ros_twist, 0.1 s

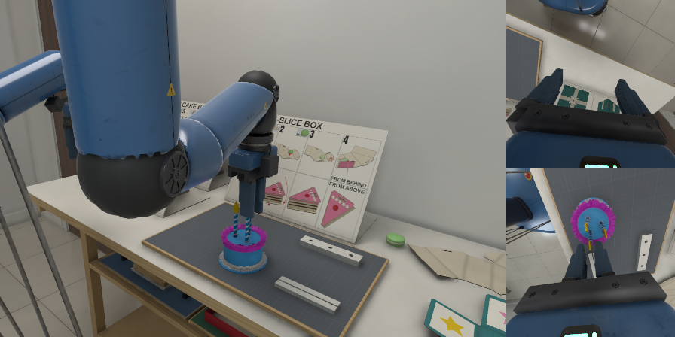R 398 -206 142, 0 0 -100, 98 -21 0, 19. L 392 211 187, 0 0 -100, 0 100 0, 94. Base. Camera -149 -434 413, 88 37 -30, 40 -92 4

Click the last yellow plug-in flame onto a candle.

right_twist: {linear: {x: 0.005, y: 0.002, z: 0.073}, angular: {x: 0.00, y: 0.00, z: 0.00}}
right_gripper: {position: 0.019}
left_twist: {linear: {x: 0.000, y: 0.000, z: 0.000}, angular: {x: 0.00, y: 0.00, z: 0.00}}
left_gripper: {position: 0.094}
cmd_vel: {linear: {x: 0.000, y: 0.000}, angular: {z: 0.00}}
